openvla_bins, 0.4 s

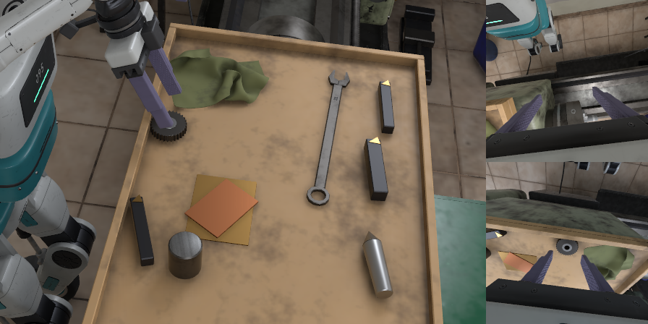R -126 -98 1287, 33 67 66, 12 -73 68, 71. L -118 -392 1601, -7 67 74, 11 -73 67, 128. Camera 2221, 7 -67 -74

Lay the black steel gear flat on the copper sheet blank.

129 130 131 128 128 128 141 128 128 128 128 128 128 255
